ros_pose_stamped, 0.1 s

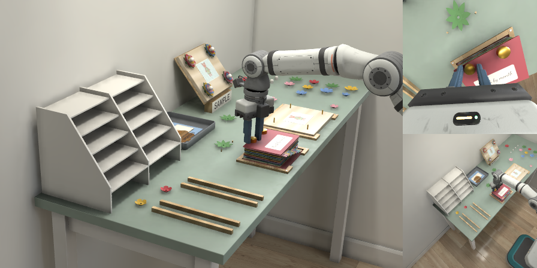R 727 -129 64, 0 0 -100, -47 -89 0, 31. Base. Camera 153 1552 823, 37 -84 -39, -91 -41 3
pose: {position: {x: 0.7273, y: -0.1294, z: 0.0635}, orientation: {x: -0.971, y: 0.240, z: -0.001, w: 0.000}}
gripper: {position: 0.0314}
base: {forward: 0.0000, left: 0.0000, turn_left: 0.000}

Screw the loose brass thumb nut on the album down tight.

pose: {position: {x: 0.7271, y: -0.1288, z: 0.0631}, orientation: {x: -0.977, y: 0.213, z: -0.001, w: 0.000}}
gripper: {position: 0.0004}
